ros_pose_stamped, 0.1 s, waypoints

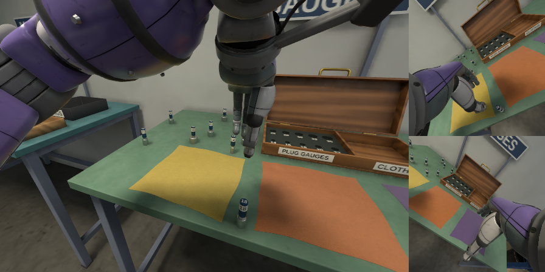R 390 -352 303, 0 0 -100, 100 0 0, 96, tips 15 -12 123, 21 106 124, 4 106 125, -13 107 122. L 476 27 196, 0 0 -100, -100 0 0, 47, tips 15 -15 124, 21 -77 126, 4 -78 125, -12 -78 122. Base. Head 17 26. Camera 217 27 322, 86 27 -44, 30 -96 0
right_pose: {position: {x: 0.3903, y: -0.3517, z: 0.3031}, orientation: {x: -0.707, y: -0.707, z: 0.000, w: 0.000}}
right_gripper: {position: 0.0960}
right_thumb: {thumb_x: 0.0149, thumb_y: -0.0120, thumb_z: 0.1231}
right_index: {index_x: 0.0211, index_y: 0.1056, index_z: 0.1243}
right_middle: {middle_x: 0.0039, middle_y: 0.1063, middle_z: 0.1253}
right_ring: {ring_x: -0.0126, ring_y: 0.1067, ring_z: 0.1216}
left_pose: {position: {x: 0.4765, y: 0.0272, z: 0.1964}, orientation: {x: -0.707, y: 0.707, z: -0.001, w: 0.001}}
left_gripper: {position: 0.0474}
left_thumb: {thumb_x: 0.0152, thumb_y: -0.0151, thumb_z: 0.1244}
left_index: {index_x: 0.0209, index_y: -0.0774, index_z: 0.1256}
left_middle: {middle_x: 0.0041, middle_y: -0.0776, middle_z: 0.1254}
left_ring: {ring_x: -0.0124, ring_y: -0.0784, ring_z: 0.1216}
base: {forward: 0.0000, left: 0.0000, turn_left: 0.000}
head: {pan: 0.300, tilt: 0.451}

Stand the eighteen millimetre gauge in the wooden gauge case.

left_pose: {position: {x: 0.4701, y: 0.0248, z: 0.1536}, orientation: {x: -0.707, y: 0.707, z: 0.000, w: 0.000}}
left_gripper: {position: 0.0408}
left_thumb: {thumb_x: 0.0153, thumb_y: -0.0182, thumb_z: 0.1239}
left_index: {index_x: 0.0209, index_y: -0.0749, index_z: 0.1251}
left_middle: {middle_x: 0.0041, middle_y: -0.0757, middle_z: 0.1249}
left_ring: {ring_x: -0.0124, ring_y: -0.0786, ring_z: 0.1216}
head: {pan: 0.294, tilt: 0.451}
